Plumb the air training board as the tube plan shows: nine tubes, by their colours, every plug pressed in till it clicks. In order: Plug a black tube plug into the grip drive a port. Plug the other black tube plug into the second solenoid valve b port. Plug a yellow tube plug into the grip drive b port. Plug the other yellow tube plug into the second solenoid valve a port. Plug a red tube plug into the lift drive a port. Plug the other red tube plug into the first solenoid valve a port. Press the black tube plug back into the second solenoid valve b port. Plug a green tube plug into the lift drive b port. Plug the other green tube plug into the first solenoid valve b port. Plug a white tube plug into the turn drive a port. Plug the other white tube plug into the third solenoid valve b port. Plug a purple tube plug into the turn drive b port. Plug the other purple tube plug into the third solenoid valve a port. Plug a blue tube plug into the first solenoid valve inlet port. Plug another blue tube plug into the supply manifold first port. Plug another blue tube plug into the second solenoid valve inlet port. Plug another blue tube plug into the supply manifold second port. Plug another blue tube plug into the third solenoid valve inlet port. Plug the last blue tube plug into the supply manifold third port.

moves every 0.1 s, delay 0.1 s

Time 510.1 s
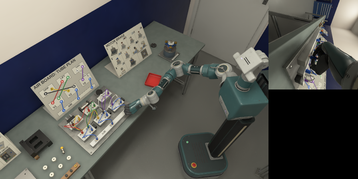C552 R485805447422551537456499410001t516534606i518556608m506545563r490544556l478542550e584772515

R502501503491500505500
R502503503492500504500
R501505501495500502500
R501508500497500501500
R501509501498500501500
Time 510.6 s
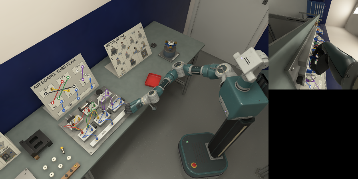C552 R485805447419550532457487411001t516534606i519556608m506545563r490544556l478542550e587776516

R501510501498500501500
R501512501
R502513501
R502514501
R502513501
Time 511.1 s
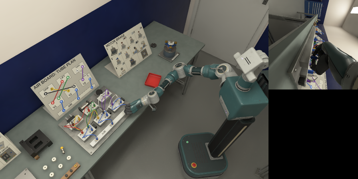C552 R485807447418549530457483411001t514535606i519557609m506545563r490544556l478542550e588778516

hold
R502506501
R502503501
hold
hold
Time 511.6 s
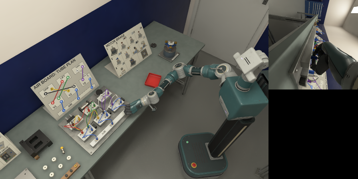C552 R485807447419550530457484411001t514535606i519557609m506545563r490544556l478542550e588778516

hold
R502501500500500500500t503510495i502489494
R501500499t499500500i500499500
R501500499t500499500i500501500
Rt500498500i499502500
Rt500497501i499502500
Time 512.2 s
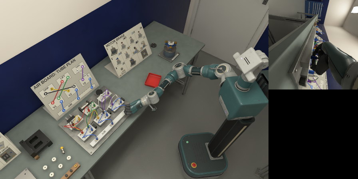C552 R485807447419550530457484411002t513534606i519558609m506545563r490544556l478542550e588778516

Rt500497501i499502500
Rt501492500i499510499m500499504r500498504l500499503
R503498498t502492499i499511498m500498507r500499504
R513493494t502495500i499507499m500498507r500498506l501498506
R524485490t502499500m500500506r500500504l501499503
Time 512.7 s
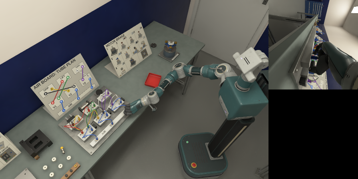C552 R486807447419550530457484411016t515525606i517569608m506543568r490542559l478541553e589778516

R526469490m500500505r500500503l501498503
R521455492t501500500r500500502l501499503e495481510
R515446494m500500502r500500502e491475509
R512444494r500500502e489474506
R510443495r500499501l500500501e489474505
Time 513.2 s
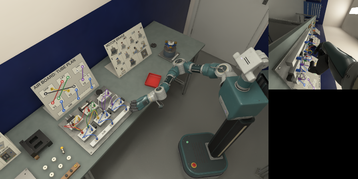C552 R496787443419550530457484411017t517525606i517570608m506543574r490542564l479539559e588772520

R511443495r500499501e488475501
R514444493r500499501e488476499
R518448489e488479496
R528463480e487487490
R536479472e487496485
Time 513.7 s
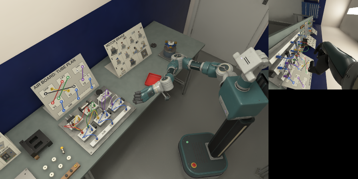C552 R503760439419550530457484411017t517525606i517570608m506543574r490540566l479539559e582760520

R535492472500501500500e488502483
R527497478
R516500487
hold
hold
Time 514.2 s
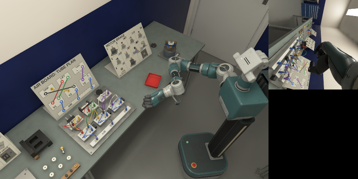C552 R517756429419550531456484412017t517525606i517570608m506543574r490540566l479539559e576759513

hold
hold
hold
hold
hold
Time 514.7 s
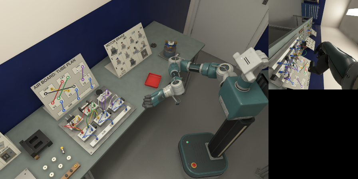C552 R516756429419550531456484412017t517525606i517570608m506543574r490540566l479539559e576759513

hold
hold
hold
hold
hold
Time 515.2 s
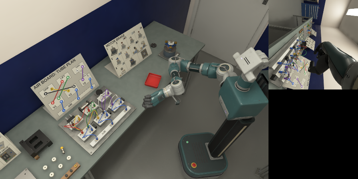C552 R516756429419550531456484412017t517525606i517570608m506543574r490540566l479539559e576759513

done
